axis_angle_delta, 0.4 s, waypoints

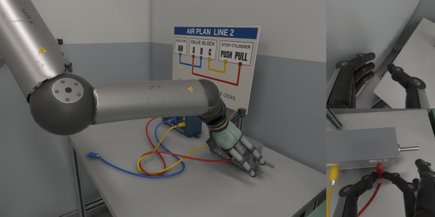R 480 -658 59, 48 -27 -83, -42 -91 5, 7, tips 0 -14 144, 23 78 145, 0 11 145, -23 78 145. L 576 275 214, 63 11 -77, 16 -99 -1, 24, tips 0 22 145, 23 -20 147, 0 -20 147, -23 -20 147. Base. Camera -152 -786 431, 80 50 -34, 53 -85 2

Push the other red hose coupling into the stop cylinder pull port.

right position: 1.0 -0.5 0.2; rotation: 0.35 -0.39 -0.85 0.7; gripper: 0.0; thumb: 0.0 3.0 -1.8; index: 0.0 -0.1 0.0; middle: 0.0 -4.1 -3.0; ring: 0.0 0.0 0.0
left position: 0.1 -0.1 -0.1; rotation: -0.37 -0.81 -0.46 0.1; gripper: 2.5; thumb: 0.0 0.0 0.0; index: 0.0 -0.1 -0.1; middle: 0.0 -0.1 -0.1; ring: 0.0 -0.1 -0.1
base: 0.0 0.0 0.1
